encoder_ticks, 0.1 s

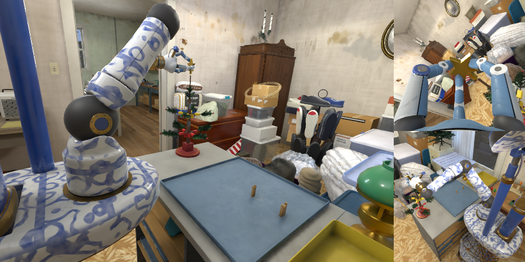R joints -10 40 65 98 51 -86 101, 571 380 491, 100 0 -1, -1 -19 -98, 33, tips 0 -22 146, 24 15 146, -20 11 146. Torso joints 579. Base. Camera 0 -496 456, 57 77 -29, 81 -58 5
1931,2498,2790,3167,2623,1064,3199,33,0,-22,146,24,15,146,-20,11,146,579,0,0,2048

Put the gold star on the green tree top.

1933,2495,2791,3176,2624,1061,3204,18,0,-19,145,14,8,142,-16,13,145,579,0,0,2048
